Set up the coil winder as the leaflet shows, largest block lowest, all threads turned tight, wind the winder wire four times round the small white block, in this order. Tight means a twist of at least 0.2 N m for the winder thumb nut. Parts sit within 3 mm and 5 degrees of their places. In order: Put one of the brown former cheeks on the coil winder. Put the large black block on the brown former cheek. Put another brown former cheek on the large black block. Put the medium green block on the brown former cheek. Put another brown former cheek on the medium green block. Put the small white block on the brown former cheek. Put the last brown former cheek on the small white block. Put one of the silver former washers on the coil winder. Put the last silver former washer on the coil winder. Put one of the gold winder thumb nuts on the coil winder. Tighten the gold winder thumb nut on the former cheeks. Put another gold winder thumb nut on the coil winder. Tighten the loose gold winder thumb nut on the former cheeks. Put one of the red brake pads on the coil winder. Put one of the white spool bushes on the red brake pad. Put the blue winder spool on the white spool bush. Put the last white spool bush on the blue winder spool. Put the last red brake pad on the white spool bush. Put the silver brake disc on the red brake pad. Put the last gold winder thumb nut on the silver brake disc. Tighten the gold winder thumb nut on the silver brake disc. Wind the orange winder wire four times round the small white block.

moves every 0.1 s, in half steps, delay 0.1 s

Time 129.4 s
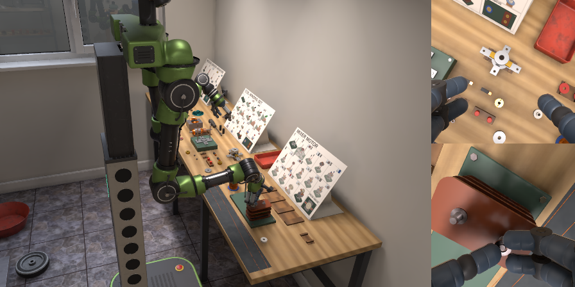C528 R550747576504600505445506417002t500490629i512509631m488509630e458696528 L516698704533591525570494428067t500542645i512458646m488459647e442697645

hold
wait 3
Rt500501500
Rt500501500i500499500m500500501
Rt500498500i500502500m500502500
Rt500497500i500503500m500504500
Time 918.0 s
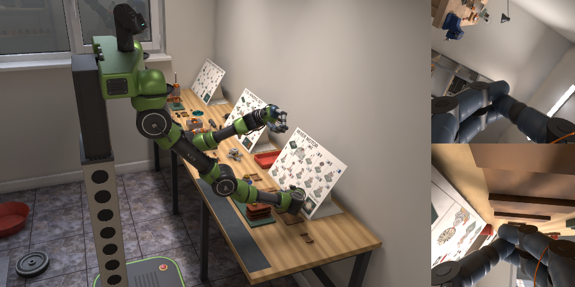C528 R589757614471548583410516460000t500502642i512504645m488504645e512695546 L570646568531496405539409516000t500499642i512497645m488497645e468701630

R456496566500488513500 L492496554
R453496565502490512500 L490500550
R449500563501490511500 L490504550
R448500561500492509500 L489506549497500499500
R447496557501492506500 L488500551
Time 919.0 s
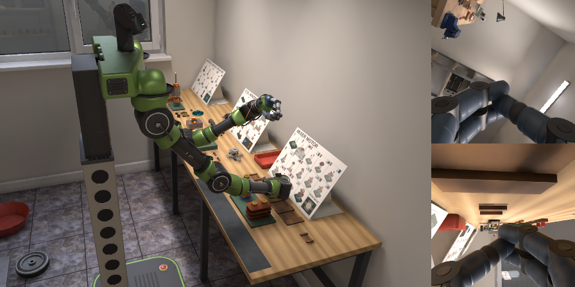C528 R570753636455543578415507448000t500502642i512504645m488504645e504700554 L567641590531493405538410519000t500499642i512497645m488497645e467702638

R463430486513498495500 L479416563492500497500t500499499i500502499m500502499
R464432483520500494500 L474424568489500497500t500504502i500498501m500498501
R462434484522500495500t500511493i500488494m500489494 L473432573488500495500t500503501m500498501
R465440485522502495500t500513492m500488494 L473446569488500495500m500498501
R470450486520500496500t500516490i500485492m500486492 L474458559489500497500t500502500
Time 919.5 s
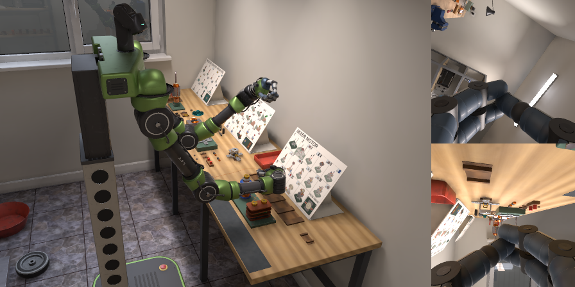C528 R563740634456538581416515448000t500502642i512504645m488504645e492708549 L563624603531487406537410524000t500502643i512495646m488495646e470699644

R479468491514500497500 L482474539m500499500
hold
R495494498m500486493 L497494506
hold
hold
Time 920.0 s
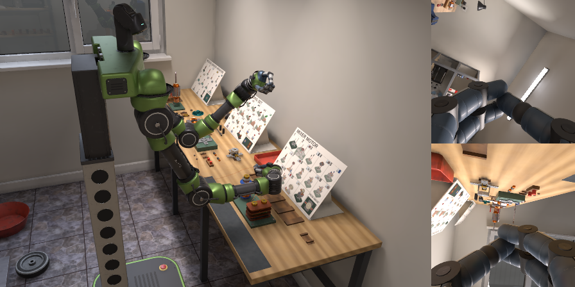C528 R559733632457531585416521450000t500502642i512504645m488504645e487711547 L560619611530483406535411528000t500503643i512495646m488495646e470699647

Rt500512492i500487494m500488494
Rt500506496i500493497m500493497
Rt500500499i500498499m500499499
Rt500495502i500502501m500503501 L496498497i500499500
Rt500496501
hold
Ri500501500
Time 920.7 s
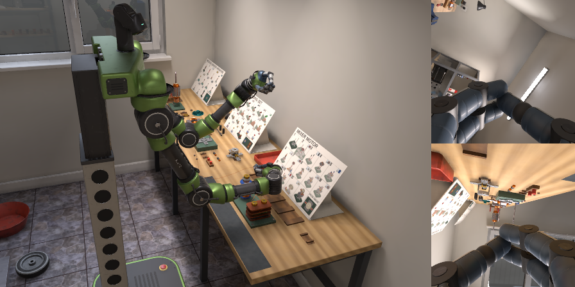C528 R559733632457531585416521450000t500498643i512505646m488506646e487711547 L560619611530483406535411528000t500503643i512495646m488494646e470699647

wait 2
L492508511507498496500t500508503i500493502m500494502
L490518523514496493500t500529508i500473506m500471507
L485532540523494488500t500558507i500449506m500444505
Rm500499500 L480542553530492484500t500563500i500444501m500448501
L478550561535490481500t500546495m500461496
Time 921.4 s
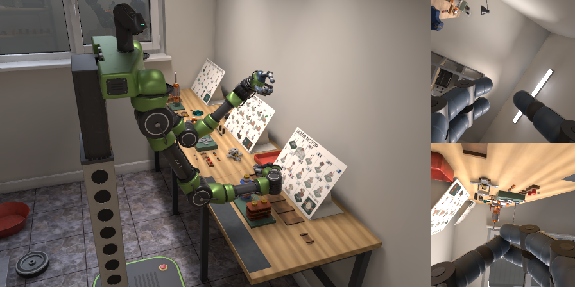C528 R559733632457531585416521450000t500497643i512506646m488506646e487711547 L559621613532487406532408523041t500529651i512472652m488470653e470699649

L475556565539488480500t500524493i500473493m500476493
L474558568541488479500
L474558568543488478500i500492497m500493497
Rt500500501i500499500 L474558568543488478500t500501500
L476558567543488478500t500499500i500499499
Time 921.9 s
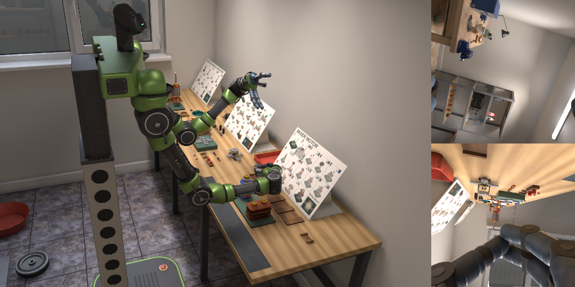C528 R559733632457531585416521450000t500497643i512506646m488506646e487711547 L555633626539507408518402500126t500576645i512427647m488427647e466701656

L474558566541488479500
L474558566541488479500t500499500
L474558566541488479500
L475558565543488478500
Rt500501500 L475558565543488478500
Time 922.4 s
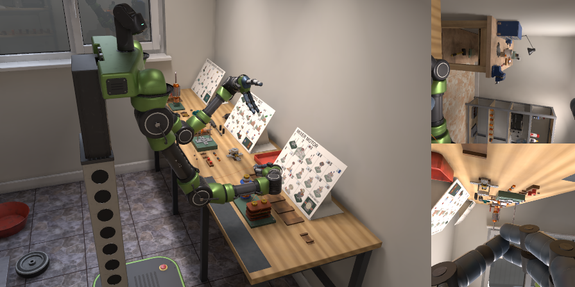C528 R559733632457531585416521450000t500497644i512506646m488506646e487711547 L551646640550525417503404473126t500575645i512426646m488426646e461702662

L475560565542488480500
L476558562540488481500
Ri500498499 L478552557536490483500
Rm500499499 L483540545530492484500
L485530532521494489500
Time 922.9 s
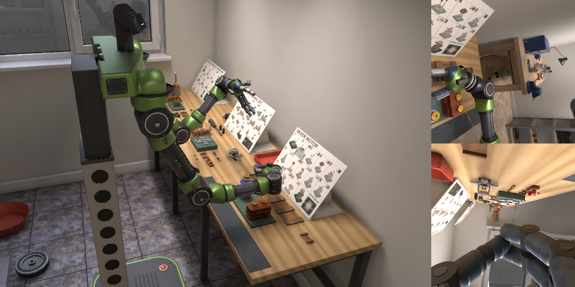C528 R559733632457531585416521450000t500498644i512506646m488506646e487711547 L547658654561539431493415447126t500575645i512426646m488426646e456704665

L491518518512496493500
hold
hold
hold
hold
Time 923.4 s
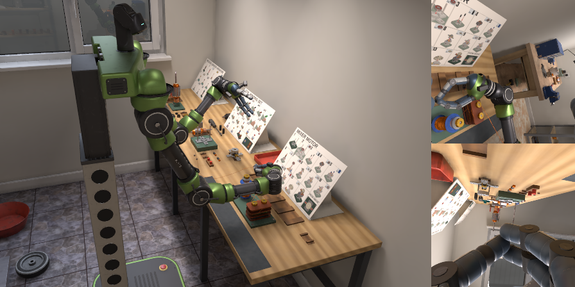C528 R559733632457531585416521450000t500498644i512506646m488506646e487711547 L545662659565542436491421439126t500575645i512426646m488426646e454705666

hold
hold
L499498498
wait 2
L492510484497500504500
L482524471492500506500
L470544452485500510500
L464556440480500513500
L459564431476500515500
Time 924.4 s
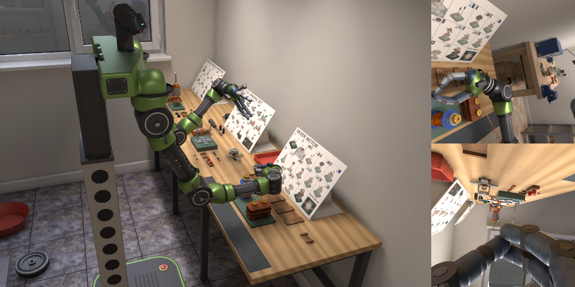C528 R559733632457531585416521450000t500498644i512506646m488506646e487711547 L544666655564541435493419442126t500575645i512426646m488426646e451708663

L457568427475502517500
L456570428474502518500
L456568428474502518500
L455570427474500518500
L456568426474500516500
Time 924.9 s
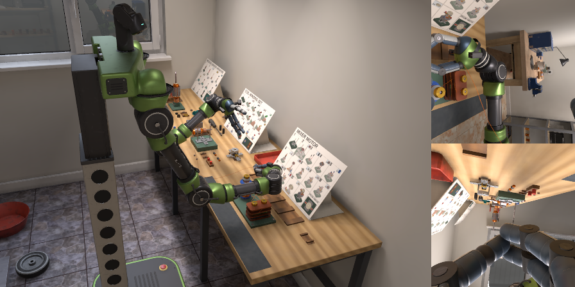C528 R559733632457531585416521450000t500498644i512506646m488506646e487711547 L535679641559537428503410457126t500575645i512426646m488426646e436716651

L456570426474500516500
L457570427474502516500
L457568430475502517500
L458564434477502517500
L465554446481500515500
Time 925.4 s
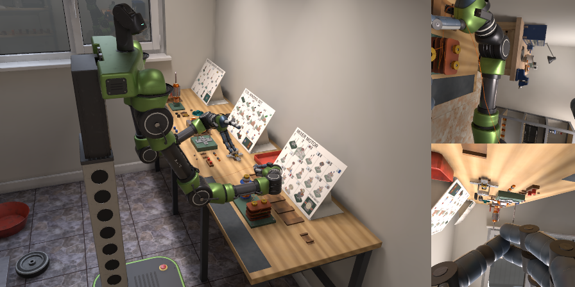C528 R559733632457531585416521450000t500498644i512506646m488506646e487711547 L527693626554530422514405473126t500575645i512426646m488426646e419720641

L473540458485500510500
L484524474
hold
L495504496
hold
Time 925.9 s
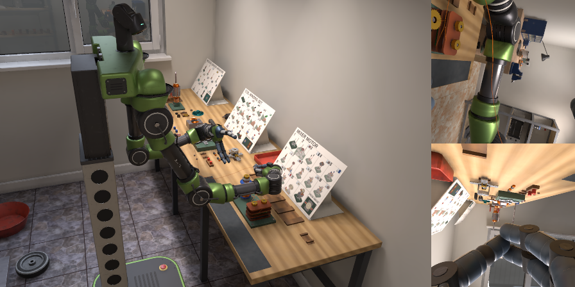C528 R559733632457531585416521450000t500498644i512506646m488506646e487711547 L522701618552526419521404483126t500575645i512426646m488426646e409720637

hold
hold
L508508485502498499500
L519516467503494496500
L529526451504490495500
L536530443505488493500
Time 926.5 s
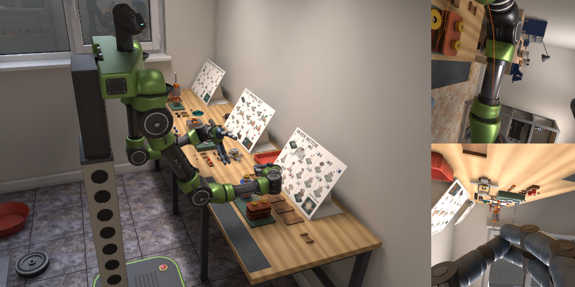C528 R559733632457531585416521450000t500498644i512506646m488506646e487711547 L523702616553526419521404482126t500575645i512426646m488426646e409720636

L538534439505488493500
L539534437505488493500
L537530442503490494500
L533526447504490495500
L530520455503494496500
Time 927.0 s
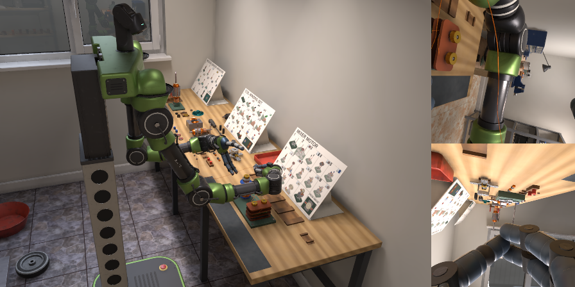C528 R559733632457531585416521450000t500498644i512506646m488506646e487711547 L531709604561526425518403481126t500575645i512426646m488426646e409720637

L527518461
L526514464
L525512466
L525512466
L524512467
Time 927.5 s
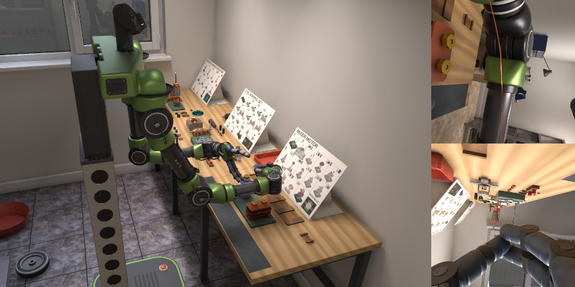C528 R559733632457531585416521450000t500498644i512506646m488506646e487711547 L537713596563526427517403480126t500575645i512426646m488426646e413720638

L524510469
L521508471
L515506481
hold
hold
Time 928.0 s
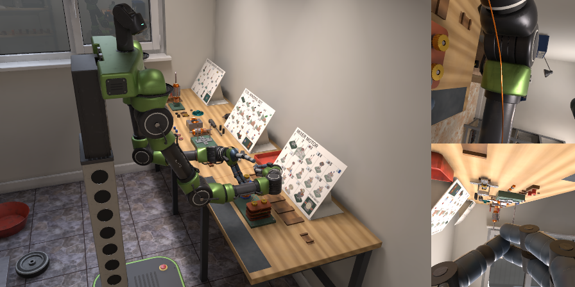C528 R559733632457531585416521450000t500498644i512506646m488506646e487711547 L542715590563526427517403480126t500575645i512426646m488426646e418720637

hold
L497498499
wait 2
Lt500494500i500506500m500505500
hold
Li500506500m500505500
Lt500495500i500505500m500505500
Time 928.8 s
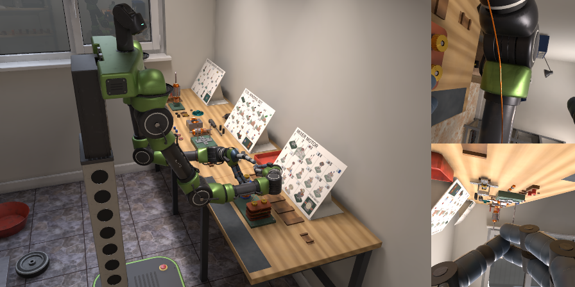C528 R559733632457531585416521450000t500498644i512506646m488506646e487711547 L543715590563526427517403480123t500570646i512431647m488430647e418720637

Lt500495500i500505500m500505500
Lt500495500i500505500m500505500
Lt500495500i500505500m500504500
Lt500495500i500505500m500504500
Lt500495500i500505500m500504500
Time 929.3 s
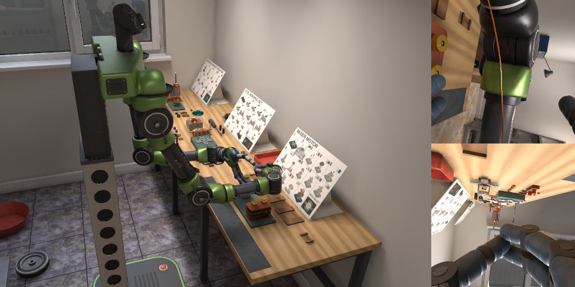C528 R559733632457531585416521450000t500498644i512506646m488506646e487711547 L543715590563526427517403480107t500562646i512439647m488438647e418720637

Lt500495500i500505500m500504500
Lt500495500i500505500m500505500
Lt500495500i500505500m500505500
Lt500495500i500505500m500505500
Lt500495500i500505500m500505500
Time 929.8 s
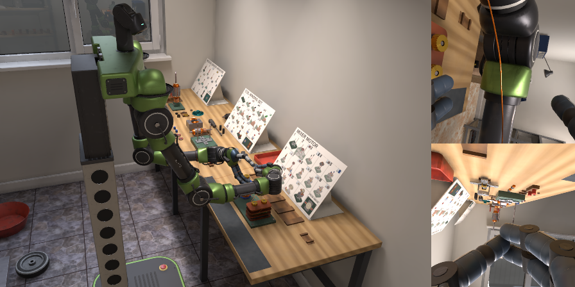C528 R559733632457531585416521450000t500498644i512506646m488506646e487711547 L543715590563526427517403480093t500555646i512446646m488444647e418720637

Lt500495500i500505500m500505500
Lt500495500i500505500m500505500
Lt500495500i500505500m500505500
Lt500495500i500505500m500505500
Lt500495500i500505500m500505500
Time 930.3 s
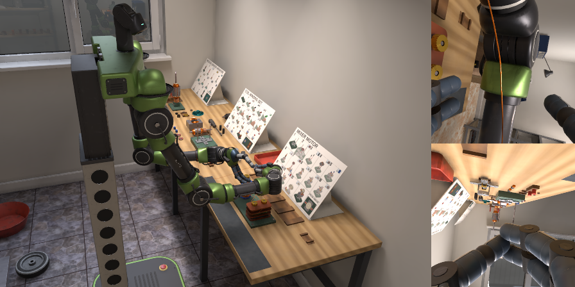C528 R559733632457531585416521450000t500498644i512506646m488506646e487711547 L543715590563526427517403480079t500548646i512453646m488451647e418720637

Lt500495500i500505500m500505500
Lt500495500i500505500m500505500
Lt500495500i500505500m500505500
Lt500495500i500505500m500505500
Lt500495500i500505500m500505500
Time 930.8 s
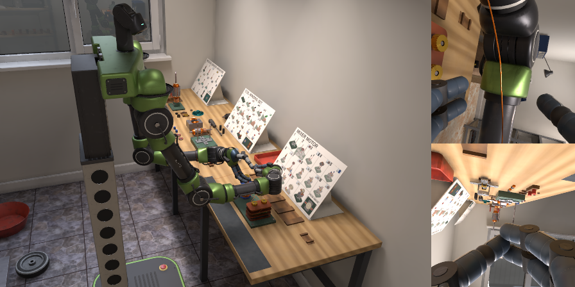C528 R559733632457531585416521450000t500498644i512506646m488506646e487711547 L543715590563526427517403480065t500541646i512460646m488458647e418720637

Lt500495500i500505500m500505500
Lt500495500i500505500m500505500
Lt500495500i500505500m500505500
Lt500495500i500505500m500505500
Lt500495500i500505500m500505500
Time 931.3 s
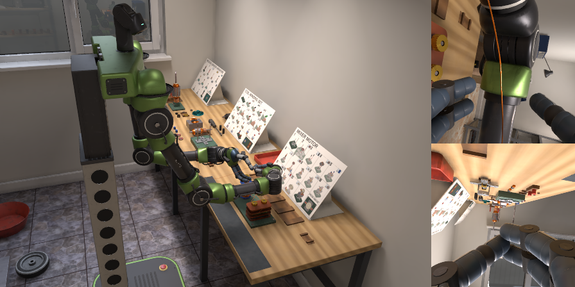C528 R559733632457531585416521450000t500498644i512506646m488506646e487711547 L543715590563526427517403480051t500533646i512467646m488465647e418720637

Lt500495500i500505500m500505500
Lt500495500i500505500m500505500
Lt500495500i500505500m500505500
Lt500495500i500505500m500505500
Lt500495500i500505500m500505500
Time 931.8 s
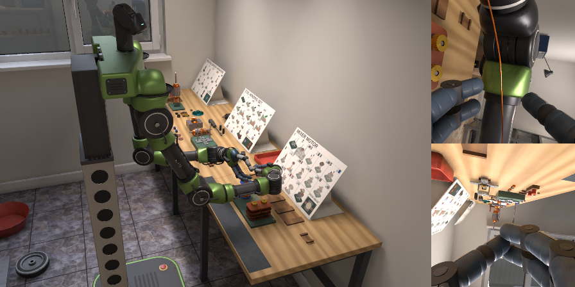C528 R559733632457531585416521450000t500498644i512506646m488506646e487711547 L543715590563526427517403480036t500526646i512474646m488472647e418720637

Lt500495500i500505500m500505500
Lt500495500i500505500m500505500
Lt500495500i500505500m500505500
Lt500495500i500505500m500505500
Lt500495500i500505500m500505500
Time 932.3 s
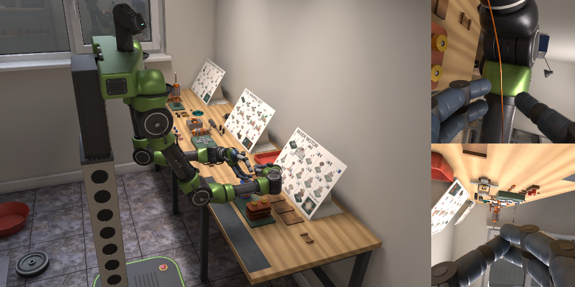C528 R559733632457531585416521450000t500498644i512506646m488506646e487711547 L543715590563526427517403480022t500519646i512481646m488479647e418720637

Lt500495500i500505500m500505500
Lt500495500i500505500m500505500
Lt500495500i500505500m500505500
Lt500495500i500505500m500505500
Lt500495500i500505500m500505500
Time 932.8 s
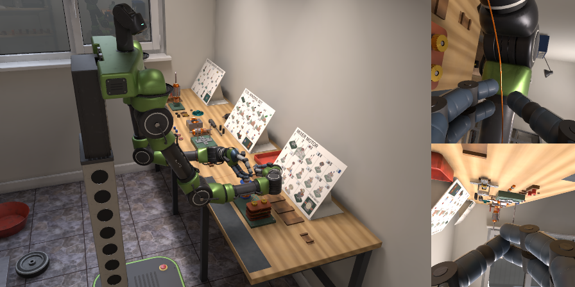C528 R559733632457531585416521450000t500498644i512506646m488506646e487711547 L543715590563526427517403480008t500512646i512488647m488486647e418720637

Lt500495500i500505500m500505500
Lt500496500i500505500m500505500
Li500505500m500506500
Li500501500m500501500
Lt500493497i500505498m500505498
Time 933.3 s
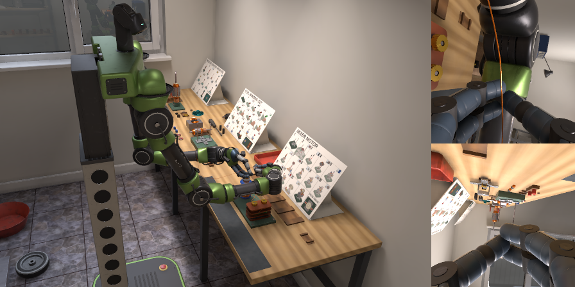C528 R559733632457531585416521450000t500498644i512506646m488506646e487711547 L543715590563526427517403480000t500506646i512494647m488493647e418720637

Lt500487493i500510495m500509495
Lt500480488i500516492m500516492
Lt500486492i500512494m500512494
Lt500493497i500506497m500506498
Lt500500501i500501499m500500501
L498498501t500501500i500499500m500499500
Lt500501500m500499500
L499500503
Li500501500
L498500501t500499500
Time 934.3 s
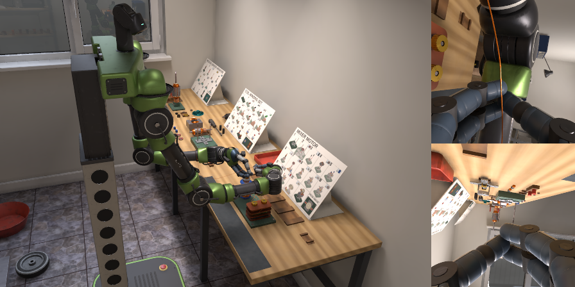C528 R559733632457531585416521450000t500498644i512506646m488506646e487711547 L543715590563526427517403480000t500503644i512495646m488494646e418720637

Lm500501500
hold
L497496499
L496482502496500500500
L495466503492502502500
L494444505486504503500i500502499
L493430508481506503500
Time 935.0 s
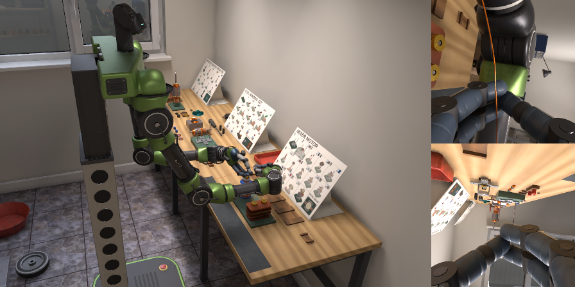C528 R559733632457531585416521450000t500498644i512506646m488506646e487711547 L543713590563525426517403482000t500503644i512495646m488495646e418720637

L494420510479508502500
L495416512477508503500t500495498i500505498m500504498
L498416513478508505500t500487493i500511495m500510495
L501416515480508504500t500480487i500517491m500516491
L508416519480508506500t500481488
